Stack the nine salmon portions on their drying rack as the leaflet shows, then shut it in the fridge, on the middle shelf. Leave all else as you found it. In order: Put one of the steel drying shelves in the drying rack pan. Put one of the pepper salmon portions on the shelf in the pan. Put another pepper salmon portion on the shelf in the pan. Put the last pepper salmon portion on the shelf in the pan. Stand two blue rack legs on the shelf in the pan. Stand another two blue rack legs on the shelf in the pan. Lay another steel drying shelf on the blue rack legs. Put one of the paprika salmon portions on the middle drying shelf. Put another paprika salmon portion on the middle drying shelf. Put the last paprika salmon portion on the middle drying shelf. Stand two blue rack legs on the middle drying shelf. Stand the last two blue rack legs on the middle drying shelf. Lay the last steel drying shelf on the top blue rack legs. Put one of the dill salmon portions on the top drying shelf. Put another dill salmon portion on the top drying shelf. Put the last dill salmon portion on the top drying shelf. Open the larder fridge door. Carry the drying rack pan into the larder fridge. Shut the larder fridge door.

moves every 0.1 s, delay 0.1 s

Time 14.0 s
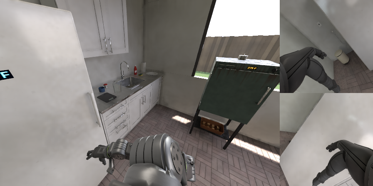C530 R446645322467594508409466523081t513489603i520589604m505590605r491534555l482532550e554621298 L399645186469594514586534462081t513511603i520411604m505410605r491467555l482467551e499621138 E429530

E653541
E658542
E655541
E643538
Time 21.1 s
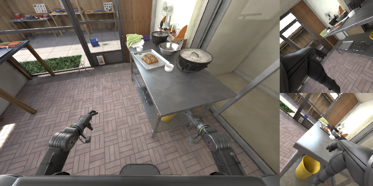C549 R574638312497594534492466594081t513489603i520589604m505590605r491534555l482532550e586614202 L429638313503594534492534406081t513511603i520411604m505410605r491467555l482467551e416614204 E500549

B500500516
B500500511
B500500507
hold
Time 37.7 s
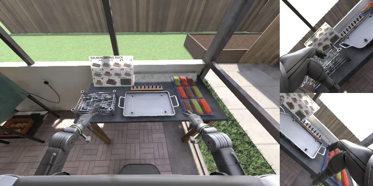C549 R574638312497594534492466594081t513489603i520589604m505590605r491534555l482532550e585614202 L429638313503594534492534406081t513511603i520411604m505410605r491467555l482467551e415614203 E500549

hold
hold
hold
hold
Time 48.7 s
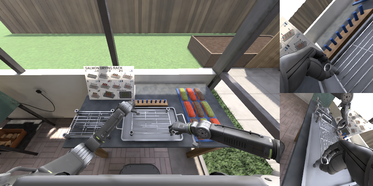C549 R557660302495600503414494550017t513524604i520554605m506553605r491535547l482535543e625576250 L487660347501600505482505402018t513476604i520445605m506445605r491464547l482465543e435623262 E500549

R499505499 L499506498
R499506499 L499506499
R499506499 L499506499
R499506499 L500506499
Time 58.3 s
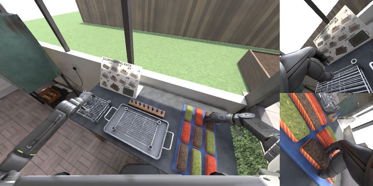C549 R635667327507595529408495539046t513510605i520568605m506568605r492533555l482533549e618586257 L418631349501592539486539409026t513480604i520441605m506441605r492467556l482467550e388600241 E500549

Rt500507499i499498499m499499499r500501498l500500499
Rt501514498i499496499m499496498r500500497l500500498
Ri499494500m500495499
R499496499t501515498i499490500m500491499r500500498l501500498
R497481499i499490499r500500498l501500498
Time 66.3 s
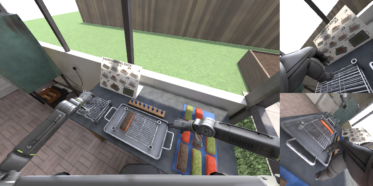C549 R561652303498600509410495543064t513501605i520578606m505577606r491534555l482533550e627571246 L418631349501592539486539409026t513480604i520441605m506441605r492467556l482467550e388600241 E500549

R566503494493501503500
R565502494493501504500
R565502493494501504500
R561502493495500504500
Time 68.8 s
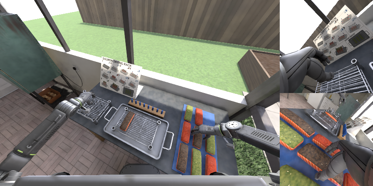C549 R600667298491599494409494542064t513501605i520578606m505577606r491534555l482533550e627571243 L418631349501592539486539409026t513480604i520441605m506441605r492467556l482467550e388600241 E500549

Rt500502500i500498500m500498500
Rt500507500i500493500m500492500
Rt500511500i500489500m500488500
Rt500510500i500489500m500488500
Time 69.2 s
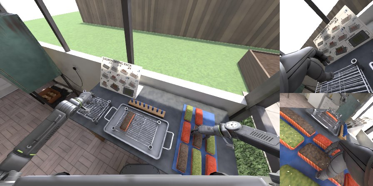C549 R600667298492599494409495542055t513505605i520573606m505572606r491534555l482533550e627571243 L418631350501592539486539409026t513480604i520441605m506441605r492467556l482467550e388600241 E500549

Rt500510500i500494500m500495500
Rt499500500i500499500
Rt500506499i499498499m500497498r500500499l501500499
Rt500512498i499494499m500494498r500500497l501500498
R499497499t501515498m500493498
R497482499t501516498i500492499m500491498l501500498
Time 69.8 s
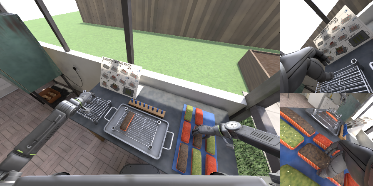C549 R600667298492599494409495542044t513510605i520567605m505566605r491534554l482533549e627571243 L418631349501592539486539409026t513480604i520441605m506441605r492467556l482467550e388600241 E500549

R492467500i500491499m499490498r500500498l501500498
R478464500r500500498
R464470501r500500498l500500498
R450480502
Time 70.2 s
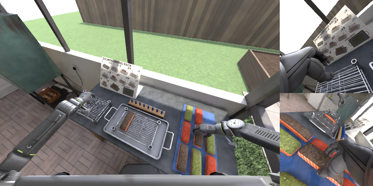C549 R597659298492599494409495542042t513510604i520566605m505565605r492534552l483533546e629565242 L418631349501592539486539409026t513480604i520441605m506441605r492467556l482467550e388600241 E500549

R441487503t501516498r500500498l500500498
R437491504500501501500
R435493504
R435494505m500492498r500501498l500501499e492522519
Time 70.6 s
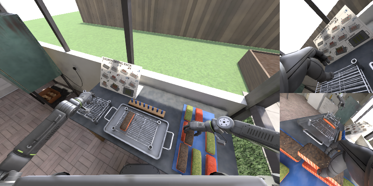C549 R578654299492599494409496542042t513510605i520565605m505565605r492534550l482533544e629566243 L418631350501592539486539409026t513480604i520441605m506441605r492467556l482467550e388600241 E500549

R435495506
R436495508
R436497509
R437498511
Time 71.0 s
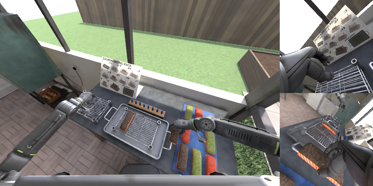C549 R556652302492599494410495543042t513510605i520565605m505565605r492534548l482534543e625574250 L418631349501592539486539409026t513480604i520441605m506441605r492467556l482467550e388600241 E500549

R437499512
R437498513
R437499513
R437499513
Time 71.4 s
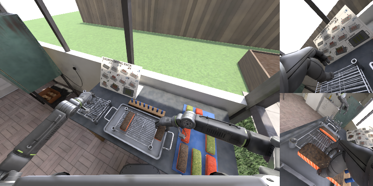C549 R533652306491599493410495543042t513510605i520565605m505565605r492535548l482534543e616588260 L418631349501592539486539409026t513480604i520441605m506441605r492467556l482467550e388600241 E500549

R437499513
R439501514
R443504513
R451511512
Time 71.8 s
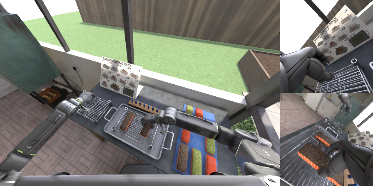C549 R511653312491599493410495543042t513510605i520565605m505565605r492535548l482534543e601600271 L418631349501592539486539409026t513480604i520441605m506441605r492467556l482467550e388600241 E500549

R461516511
R477514507
R490508503
hold
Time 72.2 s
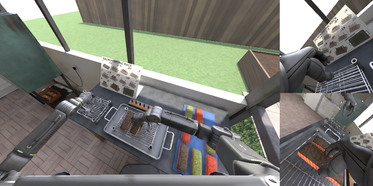C549 R496658316491599493410495543042t513510605i520565605m505565605r492535548l482534543e588607276 L418631349501592539486539409026t513480604i520441605m506441605r492467556l482467550e389600240 E500549

hold
hold
hold
hold
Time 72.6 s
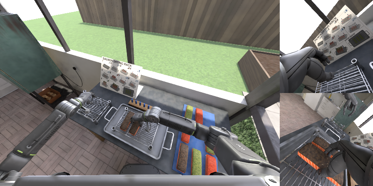C549 R496658316491599494410495543042t513510605i520565605m505565605r492535548l482534543e586607276 L418631349501592539486539409026t513480604i520441605m506441605r492467556l482467550e389600241 E500549

R502499500
hold
R502498500
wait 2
R501499499
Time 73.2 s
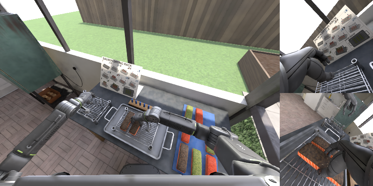C549 R496658317491599494410495543042t513510605i520565605m505565605r492535548l482534543e587607276 L418631349501592539486539409026t513480604i520441605m506441605r492467556l482467550e389600241 E500549

hold
R501502499
R501507498
R501511498
R501513498
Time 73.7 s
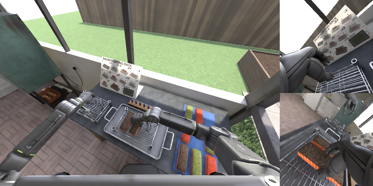C549 R496660316491599494410495543042t513510605i520565605m505565605r492535548l482534543e587607276 L418631349501592539486539409026t513480604i520441605m506441605r492467556l482467550e389600241 E500549

R501511499t500508499i499496499m500496499
Rt500501500i500499500m500499500
Rt500499500i500501500m500501500
Rt500499500i500502500m500502500
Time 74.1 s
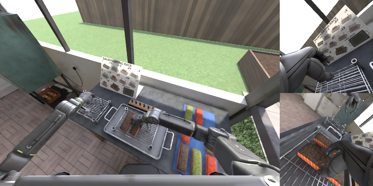C549 R496663316491599494410495543045t513508605i520566605m505566605r492535548l482534543e586608276 L418631349501592539486539409026t513480604i520441605m506441605r492467556l482467550e389600241 E500549

Rt500499500i500502500m500502500
Rt500498500i500503500m500503500
Rt500496500i500505500m500505500r500500502l500500502
Rt500497500i500504500r500499503l500499503
Rt500499500m500503500l500501504
Rt500501500r500500505l500499504
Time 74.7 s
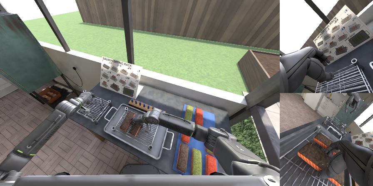C549 R496664316491599494410495543054t513505605i520572605m505571605r492534550l482533545e586608275 L418631349501592539486539409026t513480604i520441605m506441605r492467556l482467550e389600241 E500549

R502490498t500496500i500505500m500506500r500500504
R503474498l501499502
R511466495i500504500r500500502
R524470490l500500501
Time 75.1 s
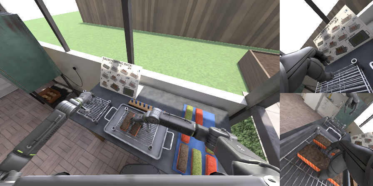C549 R497660316491599494410495543061t513502605i520576605m505576605r492534554l482532549e587608276 L418631349501592539486539409026t513480604i520441605m506441605r492467556l482467550e389600241 E500549

R539480485499500500500
R551490480498500501500
R558496478497500501500
R561499476497499501500
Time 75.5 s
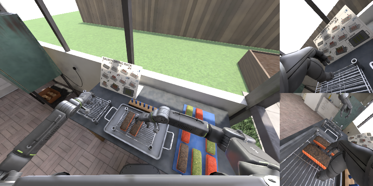C549 R508652312491599493410495543064t513501605i520577605m505578605r492534555l482532550e599602272 L418631349501592539486539409026t513480604i520441605m506441605r492467556l482467550e389600241 E500549

R561500476497499501500
R561500476497499501500
R560500475497500501500
R558501472497500501500
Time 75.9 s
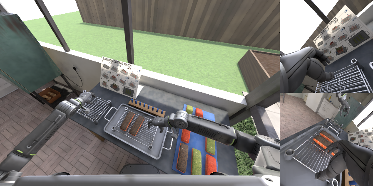C549 R528652304490599490410495542064t513501605i520577605m505578605r492534555l482532550e615591260 L418631349501592539486539409026t513480604i520441605m506441605r492467556l482467550e388600241 E500549

R554502467496499501500
R550503462496499501500
R545503458496499501500
R541504453496499502500
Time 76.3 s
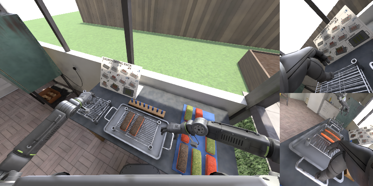C549 R548652293488598487409495542064t513501605i520577605m505578605r492534555l482532550e625576249 L418631349501592539486539409026t513480604i520441605m506441605r492467556l482467550e388600241 E500549

R538505449496499502500
R536506447496499502500
R528504456496500501500
R517502473
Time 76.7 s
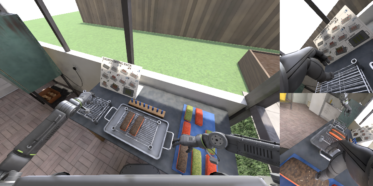C549 R561654276486597482409494541064t513501605i520577605m505578605r492534555l482532550e630563240 L418631350501592539486539409026t513480604i520441605m506441605r492467556l482467550e388600241 E500549

hold
hold
hold
hold
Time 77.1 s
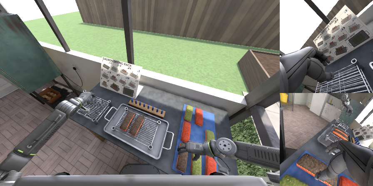C549 R566654269486597480409495542064t513501605i520577605m505578605r492534555l482532550e630558238 L418631350501592539486539409026t513480604i520441605m506441605r492467556l482467550e388600241 E500549

hold
hold
R499500499
R498500499
hold
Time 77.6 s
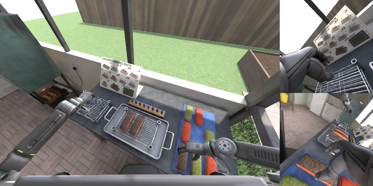C549 R565654269486597480409495542064t513501605i520577605m505578605r492534555l482532550e630558238 L418631350501592539486539409026t513480604i520441605m506441605r492467556l482467550e388600241 E500549

hold
hold
R503512500500503500500
R505525501500505500500
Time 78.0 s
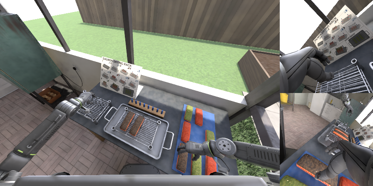C549 R565654269486597480409495542064t513501605i520577605m505578605r492534555l482532550e630558238 L418631350501592539486539409026t513480604i520441605m506441605r492467556l482467550e388600241 E500549

R504534501
R502534500501503500500
R501524499501501500500
hold
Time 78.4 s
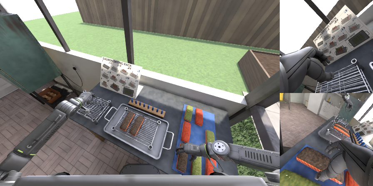C549 R566666270484597481411495546064t513501605i520577605m505578605r492534555l482532550e629566239 L418631350501592539486539409026t513480604i520441605m506441605r492467556l482467550e388600241 E500549

hold
Rt500503500i500497500m500497500
Rt500508500i500491500m500492500
Rt500512500i500487500m500488500
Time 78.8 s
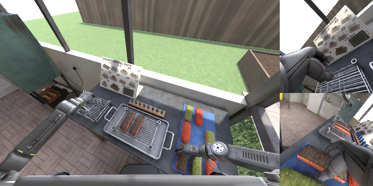C549 R566667269484597481411495546061t513502605i520576605m505576605r492534555l482532550e629569239 L418631350501592539486539409026t513480604i520441605m506441605r492467556l482467550e388600241 E500549

Rt500511500i500489500m500488500
Rt500505500i500501500m500495500
Rt500502500i499499500m500500499
Rt500509499i499496500m500498499r500500498l501501499
Rt501514498i499492499m500494498l501500498
R499497500t501515498m500493499r500500497l501500498
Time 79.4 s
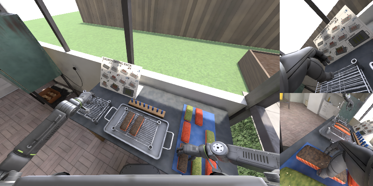C549 R566667269484597481411495546045t513510605i520567605m505568605r492534555l482533550e629568239 L418631350501592539486539409026t513480604i520441605m506441605r492467556l482467550e388600241 E500549

R498482502t501515498i500491499m500491499l500500498
R496467506t501515498i500491499r500500498l500500498
R491463517r500500498l500500498
R485469529500499500500t501516498r500500498
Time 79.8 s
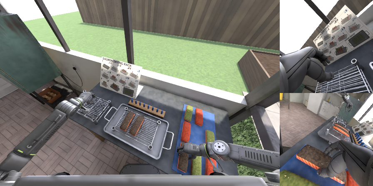C549 R566662270485597481411495546042t513511604i520566605m506566605r492534552l482533547e629565239 L418631350501592539486539409026t513480604i520441605m506441605r492467556l482467550e388600241 E500549

R478479540500498500500r500500498l500501498
R472486547e493525522
R466491547500499500500r500501498l500501498
R460493542500499500500
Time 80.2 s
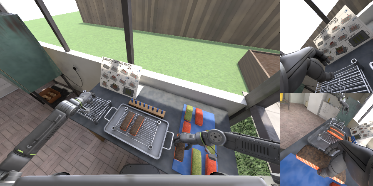C549 R559654283485597481411495544042t513511605i520565605m506566605r492534550l482534545e629567243 L418631350501592539486539409026t513480604i520441605m506441605r492467556l482467550e388600241 E500549

R453496534
R448497528r499501499l500501499
R444498523
R442499521
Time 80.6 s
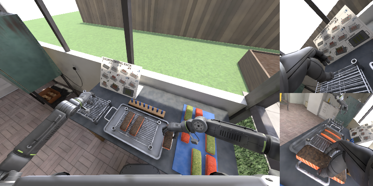C549 R544653296485597480410495543042t513511605i520565605m506566605r492535548l482534543e623580254 L418631349501592539486539409026t513480604i520441605m506441605r492467556l482467550e388600241 E500549

R443502519
R446505518r500501499
R454512516
R463517514
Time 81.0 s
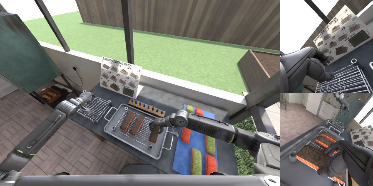C549 R524654304485597480410495544042t513511605i520565605m506566605r491535547l482535543e612592265 L418631349501592539486539409026t513480604i520441605m506441605r492467556l482467550e388600241 E500549

R477514508e479513514
hold
R498502499
hold
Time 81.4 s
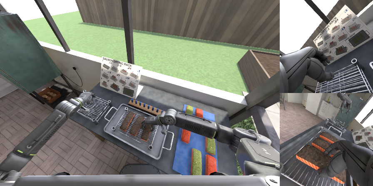C549 R514659308485597480410495544042t513511605i520565605m506566605r491536547l482535543e603598271 L418631349501592539486539409026t513480604i520441605m506441605r492467556l482467550e389600240 E500549

hold
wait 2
R501499499
R502499500
hold
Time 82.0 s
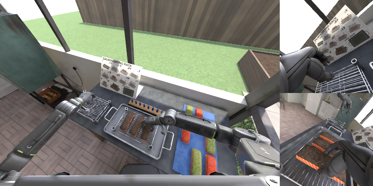C549 R514659308485597480410495544042t513511605i520565605m506566605r491536547l482535543e603598271 L418631349501592539486539409026t513480604i520441605m506441605r492467556l482467550e389600241 E500549

hold
hold
R500499499t502516498m499492498
hold
R500501499
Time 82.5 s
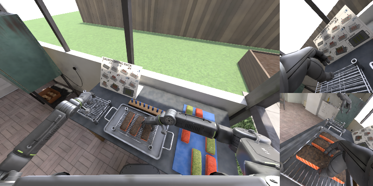C549 R514659308485597480410495544042t513511605i520565605m506566605r491536547l482535543e603598271 L418631349501592539486539409026t513480604i520441605m506441605r492467556l482467550e388600241 E500549

R500506499
R500510499
R500513498
R500511498t501508499i499496499m500496499
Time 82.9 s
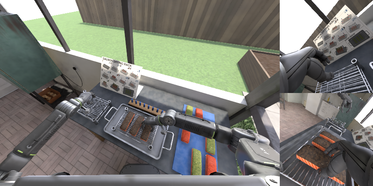C549 R514661308485597480410495544042t513511605i520565605m505566605r491536547l482535543e603599271 L418631349501592539486539409026t513480604i520441605m506441605r492467556l482467550e388600241 E500549

R501506499501500500500t499500500i500499500m500499500
Rt500499500i500501500m500501500
R501500499t500499500i500502500m500502500
Rt500499500i500502500m500502500
